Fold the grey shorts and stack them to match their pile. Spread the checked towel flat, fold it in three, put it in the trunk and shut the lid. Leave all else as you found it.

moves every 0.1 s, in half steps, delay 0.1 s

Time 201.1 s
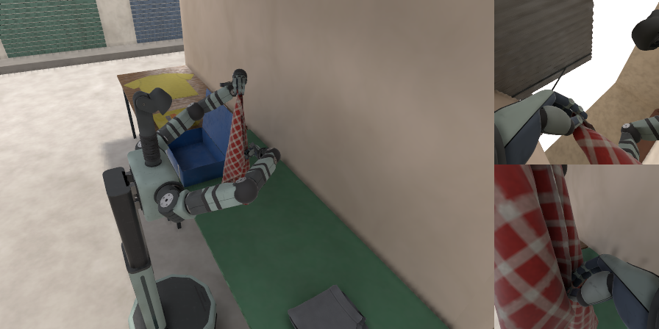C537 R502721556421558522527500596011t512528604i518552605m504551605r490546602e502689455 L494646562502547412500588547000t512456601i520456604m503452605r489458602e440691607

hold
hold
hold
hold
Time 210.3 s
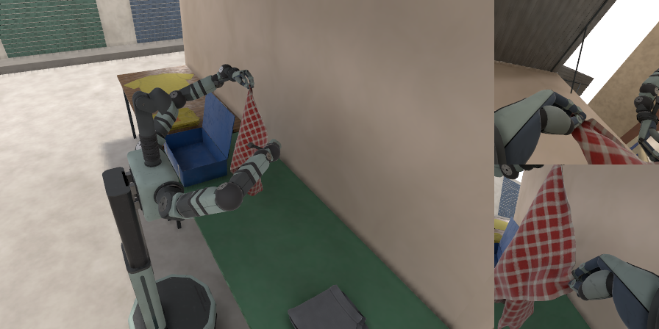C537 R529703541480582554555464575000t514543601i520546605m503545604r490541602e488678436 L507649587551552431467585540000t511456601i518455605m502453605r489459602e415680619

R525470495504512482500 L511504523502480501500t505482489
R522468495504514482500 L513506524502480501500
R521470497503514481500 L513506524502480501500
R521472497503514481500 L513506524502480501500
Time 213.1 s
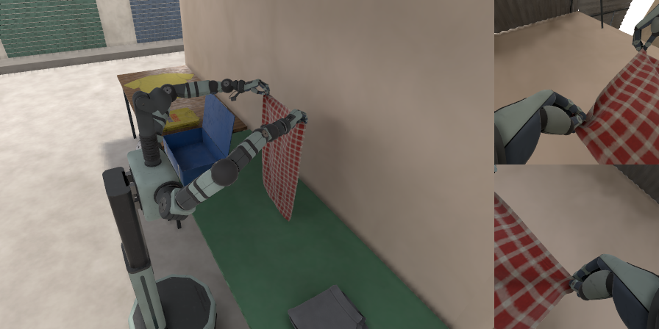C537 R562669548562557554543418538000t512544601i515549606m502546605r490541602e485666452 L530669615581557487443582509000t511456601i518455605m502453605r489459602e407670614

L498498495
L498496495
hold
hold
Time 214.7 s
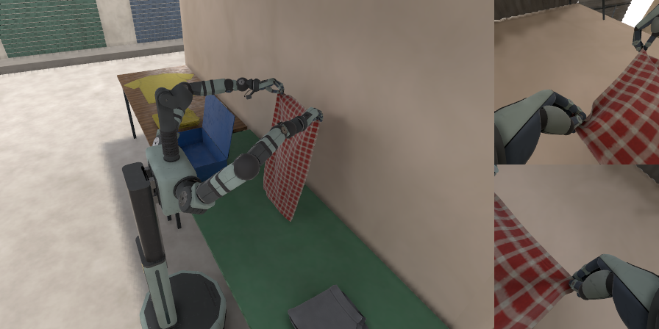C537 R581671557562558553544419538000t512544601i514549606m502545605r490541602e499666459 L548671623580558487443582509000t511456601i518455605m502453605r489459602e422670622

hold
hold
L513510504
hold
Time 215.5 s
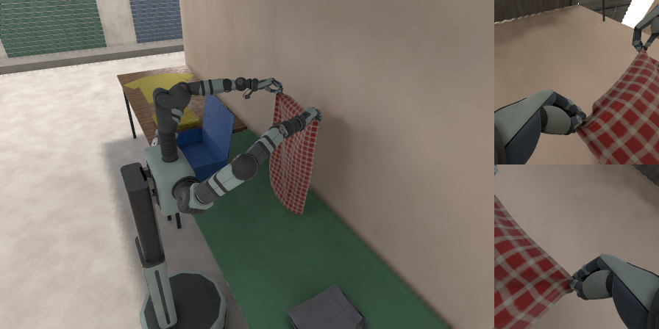C537 R578670555562557553543418538000t512544601i514549606m502545605r490541602e499666459 L545669622581557487443582509000t511456601i518455605m502453605r489459602e422670621

hold
R509504504501500498500 L509502504501498498500
R518506509501502498500 L519504507499496497500
R522502509502504496500 L522502509500494496500
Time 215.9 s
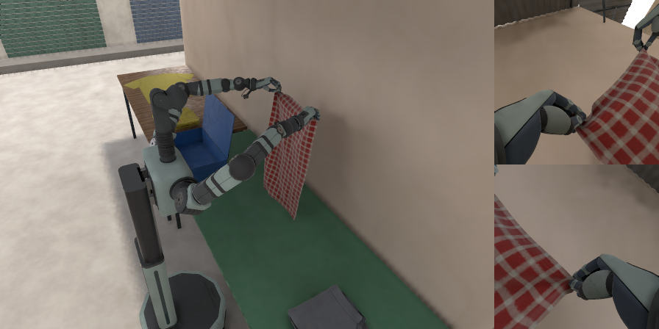C537 R578670556563556553543417537000t512544601i514549606m502545605r490541602e500667460 L546669622582556488444583508000t511456601i518455605m502453605r489459602e424671621

R522498511504504496500 L521498508501492494500
R522498511505504494500 L521498508502490492500
R523498512506504492500 L523498512500490491500
R529500514506504492500 L527500513500490491500
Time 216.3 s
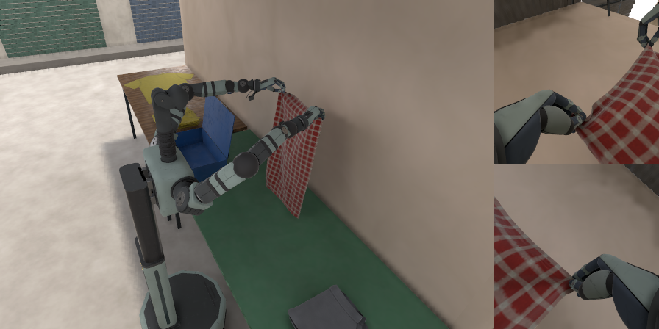C537 R584670558567552553540415533000t513544601i514549606m502545605r490541602e503668465 L552669625585552493448585505000t511456601i518455605m503453605r489459602e429672620

R532500516505506494500 L531502513500488491500
R530502515505506494500 L531502513500488491500
R529500514506504492500 L530500512502490492500
R527498513504504491500 L527498513503490490500
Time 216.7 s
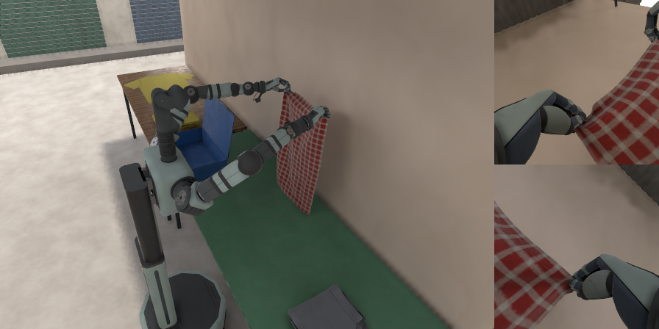C537 R592670562571547553537411528000t513543601i514549606m502545605r490541602e506671471 L559670629588547500453588501000t511456601i518455605m503453605r489459602e436675619

R527498513504504491500 L528500511500488491500
R529500514505506494500 L527500513500488491500
R529502514505506494500 L530500512500488491500
R529500514506504492500 L529500514502490492500
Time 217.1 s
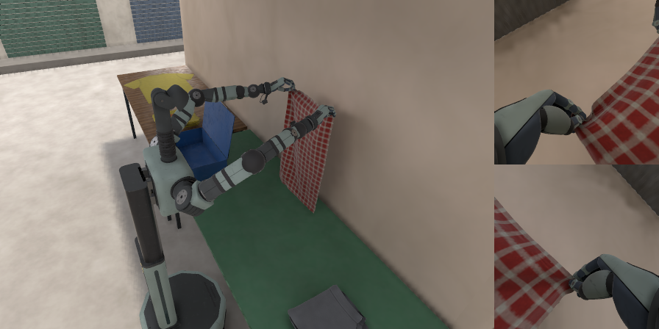C537 R598670565575541551534409524000t513543601i514549606m502545605r490541602e509675479 L566670632591541507459591498000t511456601i518455605m503453605r489459602e443678617

R529500514506504492500 L530500512502490492500
R529500514505506494500 L528500511501488489500
R527500513505506494500 L528500511500488491500
R525498512505504494500 L525500512502490492500
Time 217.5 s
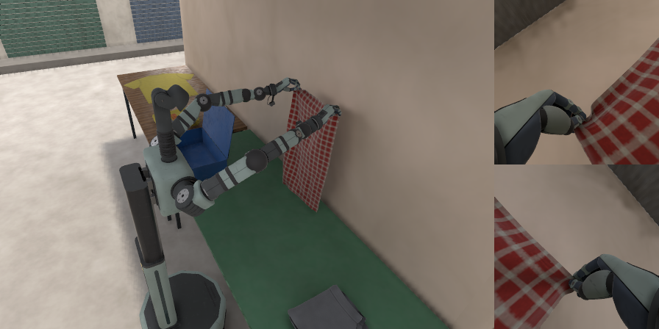C537 R605670568578536550530407520000t513543601i514549606m502545605r490541602e511679485 L572670635592536514464593496000t511456601i518455605m503453605r489459602e449682614

R522498511505504494500 L522500509502492492500
R518500509503504495500 L517500506501492494500
R511500505503502495500 L510498503500494496500
R502498501 L502496501
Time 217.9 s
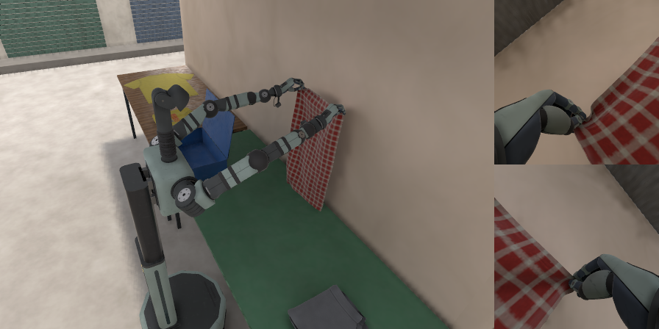C537 R611670571581531549527405516000t513543601i514549606m502545605r490541602e513686495 L578670638593531520469595494000t511456601i518455605m503453605r489459602e458690609

hold
hold
hold
hold
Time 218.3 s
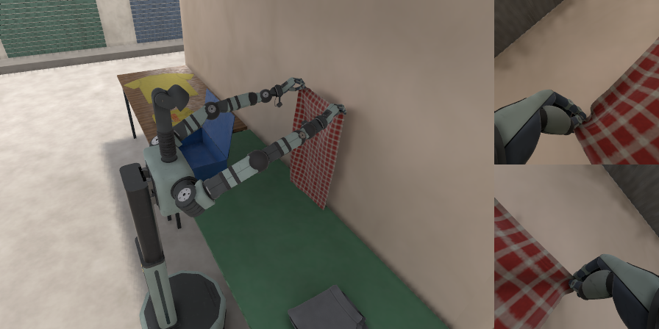C537 R611670571581530549526405516000t513543601i514549606m502545605r490541602e513686495 L578670638593531520470595494000t511456601i518455605m503453605r489459602e459691609

hold
R497502496 L493502496
L491502496
L490500497
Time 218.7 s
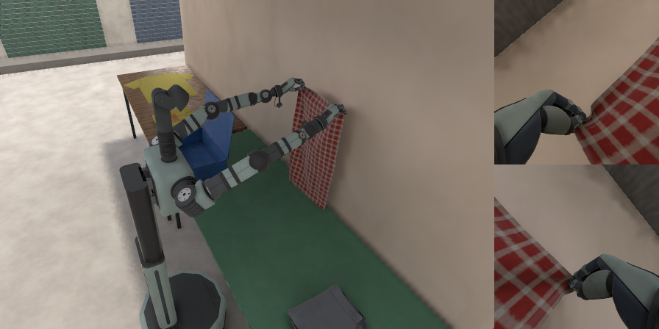C537 R611670571581531549526405516000t513543601i514549606m502545605r490541602e513687495 L578671638593531520469595494000t511456601i518455605m503453605r489459602e458690609

hold
hold
hold
hold
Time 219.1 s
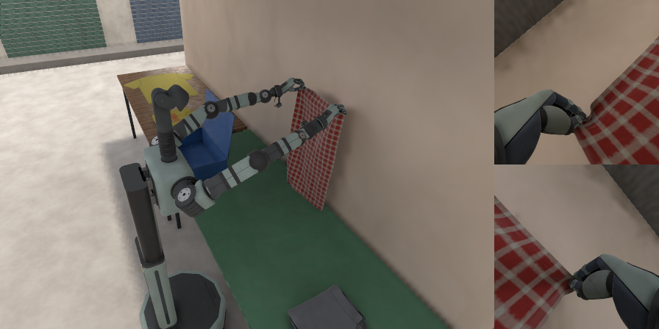C537 R611670571581530549526405516000t513543601i514549606m502545605r490541602e513687495 L578670638593531520470595494000t511456601i518455605m503453605r489459602e458690610

hold
R493508496499500502500 L491508496499500502500
R489518495498500504500 L489518495
R487526491497498505500 L485526495498502504500
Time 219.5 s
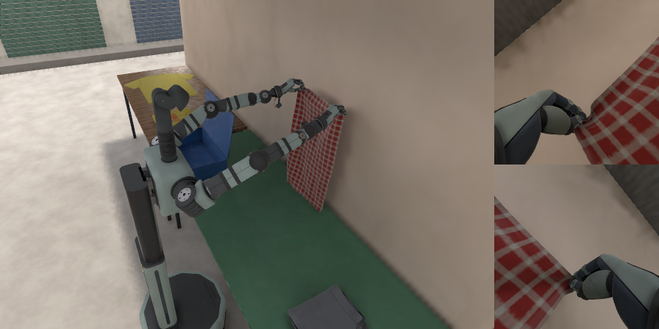C537 R611672571581532549527405517000t513543601i514549606m502545605r490541602e513686494 L578672638593532520469595493000t511456601i518455605m503453605r489459602e457689611

R483530489497496505500 L482532491499504506500
R476532486496496507500 L473532487500506509500
R469532482494498508500 L465532485499506511500
R461528479494498508500e501486458 L460530482497506510500
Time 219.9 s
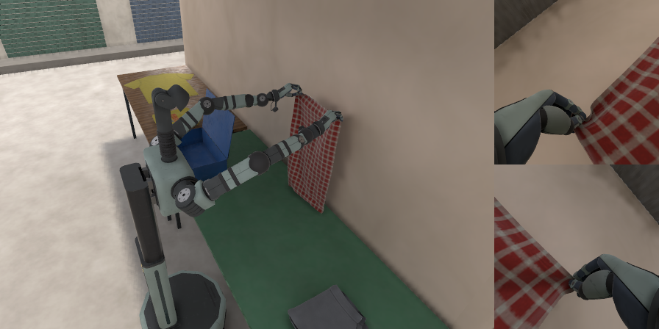C537 R607680569578538550532407520000t513544601i514549606m502545605r490541602e513682486 L573680636591538516463593494000t511456601i518455605m503453605r489459602e450685615

R457526479494496508500 L456528481497506510500
R457528479496496509500 L459528480497506510500e464490523
R461530479494496508500 L461530479497506510500
R465532480495496506500 L464532482500506509500
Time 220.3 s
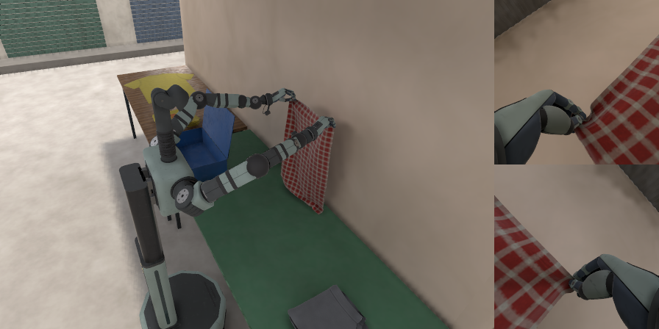C537 R598686565574544550536410525000t513544601i514549606m502545604r490541602e512679476 L565686632589544511456590494000t511456601i518455605m502453605r489459602e441681620

R466532483495496506500 L464532482500504509500
R466532483496498509500 L464532482499504511500
R465532480496498509500 L464530482500504509500
R464532482495498506500 L463532484500504509500
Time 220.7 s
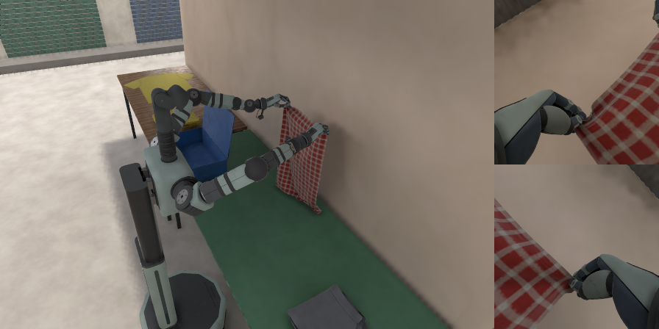C537 R592692562571549550540413528000t513544601i514549606m502545604r490541602e511677471 L559693629587549509451587496000t511456601i518455605m502453605r489459602e436679622

R465534480495498506500 L464534482498504508500
R466534483494496508500 L466534483498504508500
R467534481494496508500 L466534483499504511500
R468532484495496506500 L466532483500504509500
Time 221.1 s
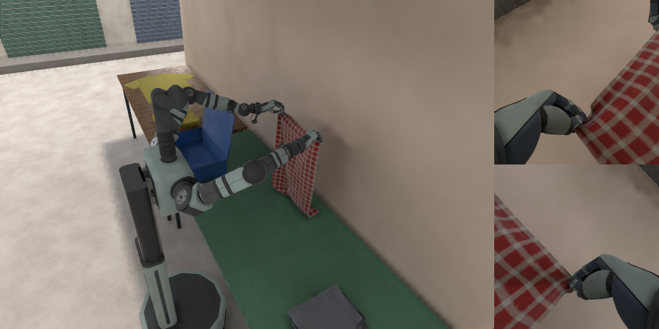C537 R584701558567555550544417533000t513544601i514549606m502545604r490541602e509676464 L551701625583555506445583497000t511455601i518455605m502453605r489459602e429677625

R469534482495498506500 L466532483500504509500
R470532485496498507500 L470530485498504508500
R471526486496498507500 L473528487498502508500
R477522488496498504500 L478524489499502506500
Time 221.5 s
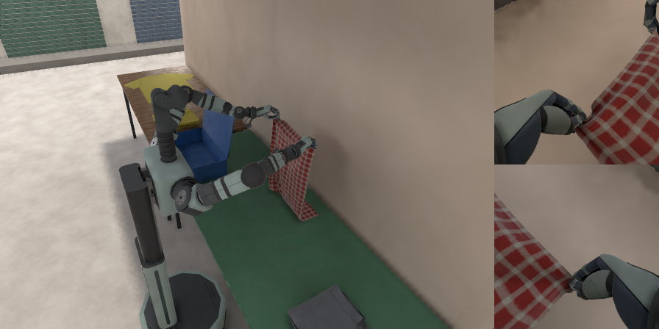C537 R578708555563560549547420537000t513544601i514549606m503545604r490541602e508676460 L545708622580560504440580497000t511455601i518455605m502453605r489459602e425677626

R485518490496498503500 L483516489500502504500
R492510494 L490508493
hold
hold
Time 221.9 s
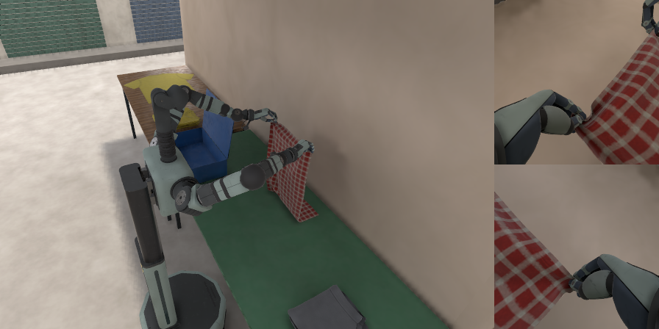C537 R576711554562561549548421538000t513544601i514549606m503544604r490541602e508676458 L543711621579562503438579498000t511455601i518455605m502453605r489459602e424677627

hold
hold
hold
R498496499 L498498499
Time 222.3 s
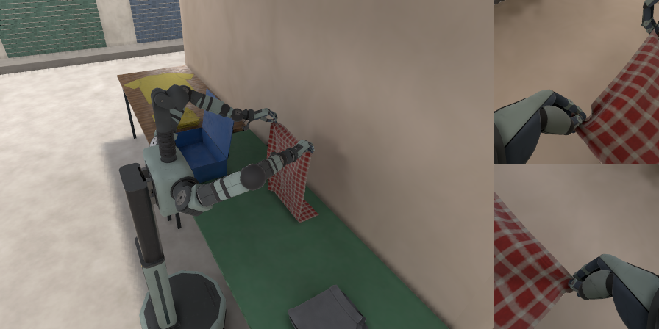C537 R576711554562562549548421538000t513543601i514549606m503544604r490541602e508676458 L543711621579562503438579498000t511455601i518455605m502453605r489459602e424677627

L500496500
hold
R496498498
hold
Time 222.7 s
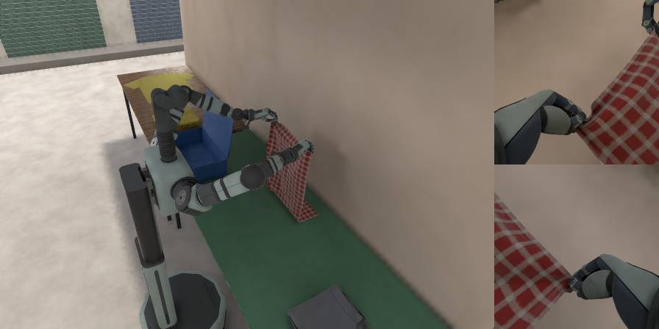C537 R576711554562562549548421538000t514544601i514549606m503544604r490541602e508676459 L543711621579562503438579498000t511455601i518455605m502453605r489459602e424677626

hold
R498498499
hold
R504492502503500499500 L504492502501500498500
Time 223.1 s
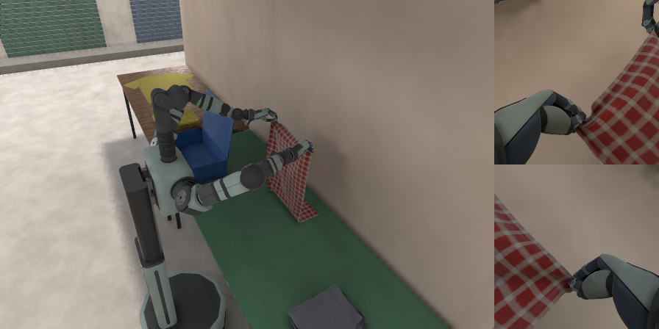C537 R576710554562561549548421538000t514544601i514549606m503543604r490541602e508676459 L543710621579562503438579498000t511455601i518455605m502453605r489459602e424677626

R511484505504502497500e509508509 L513484506502498496500
R522476509504502496500 L522476511502496492500
R530468511504502491500 L529468514501496489500
R535460515507504490500 L534460517501496489500
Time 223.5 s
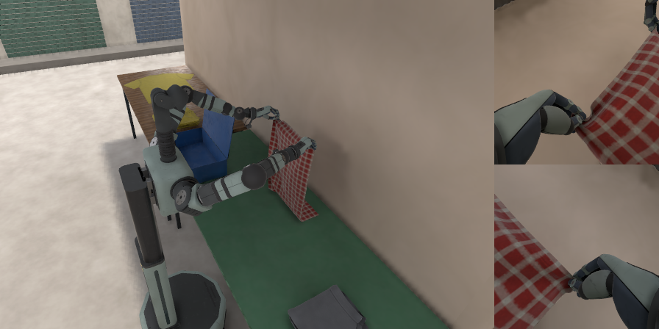C537 R580707556564559550547419536000t514544601i514549606m503543604r490541602e509677460 L547707623581558505442581497000t511455601i518455605m502453605r489459602e426677626

R538454519507504490500 L537454520502494487500
R538450519508504488500 L537450520503494486500
R537448516508504488500 L536448518503494486500
R535448515508504488500 L534448517502494487500
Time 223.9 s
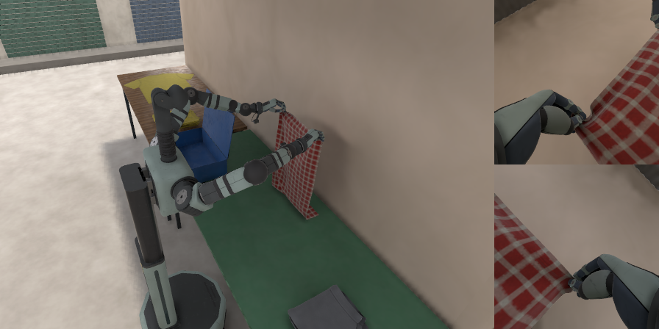C537 R590696560570550550540413529000t514544601i514549606m503543604r490541602e511677468 L556696628586550509450587496000t511455601i518455605m502453605r489459602e434678623

R532446516508504488500 L534448517500494487500
R532448516508504488500 L532448516501494485500
R532446516510504489500 L530446515503492486500
R530444515511504487500 L529444514503492486500
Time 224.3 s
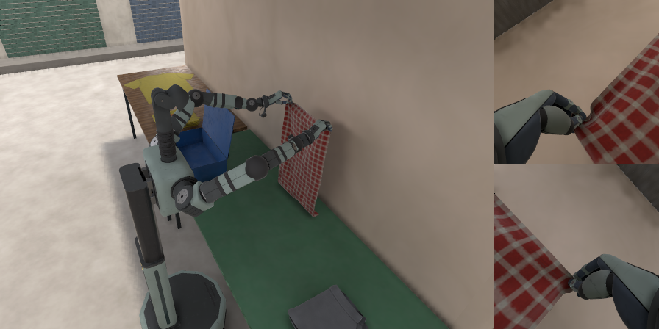C537 R597686563575542551535409524000t514543601i514549606m503543604r490541602e511678473 L563686631590542512458591495000t511456601i518455605m502453605r489459602e439679621

R527444513509504487500 L529442514503492486500
R525442512509504487500 L528442511503492484500
R525442512508504488500 L526442511503492484500
R523442512508504488500 L524444510504492487500
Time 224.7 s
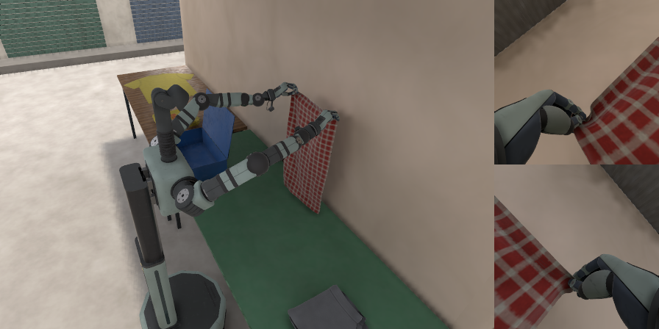C537 R604672567580531551526405516000t514543601i514549606m503543604r490541602e512681484 L571672635593531519470595494000t511456601i518455605m502453605r489459602e449682615

R520448510506504487500 L521448508504492488500
R514456507505504489500t502519489 L513454504503494490500
R507466504505502494500 L508464502502496492500
R502478501 L502478501501498494500i499515493
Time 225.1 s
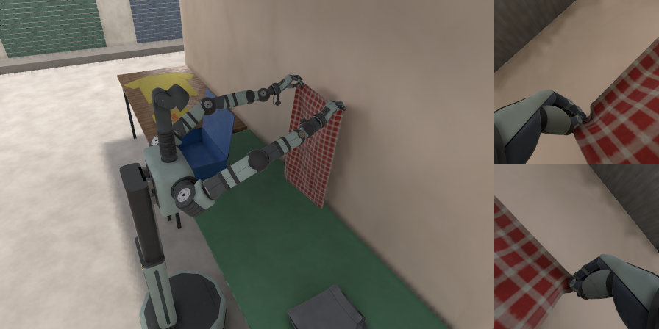C537 R609663569583524550520403512000t514543601i514549606m503543604r490541602e512684493 L575663637594524523477597495000t511456601i518455605m502453605r489459602e456686610

R496490498502500496500r500499500
R496498496
R496500496
hold
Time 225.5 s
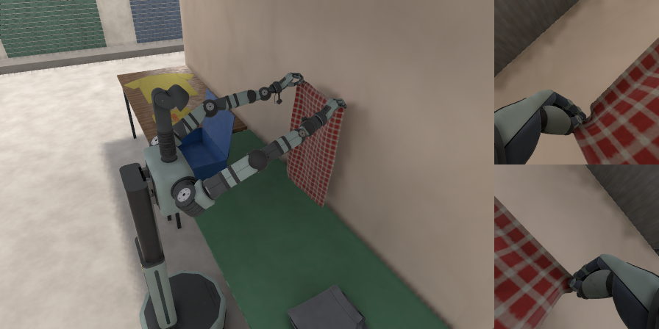C537 R609662569583522551519402512000t514544601i514549606m503543604r490540602e512685494 L576662638595523523478597495000t511456601i517455605m502453605r489459602e457687609

hold
L495500497500498500500
R493500496 L493500496
hold
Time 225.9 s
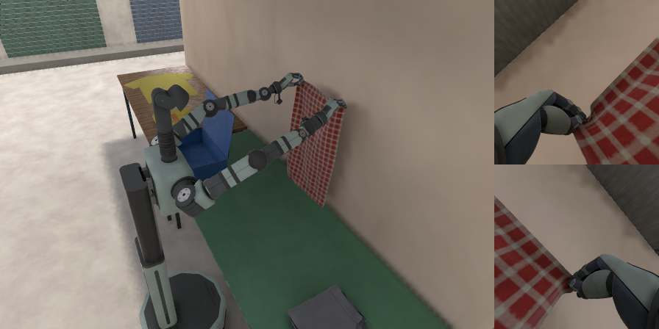C537 R609662570583522551519402512000t514544601i514549606m503543604r490540602e512685494 L576662637594523524478597495000t511456601i517455605m502453605r489459602e457687609

hold
hold
hold
hold
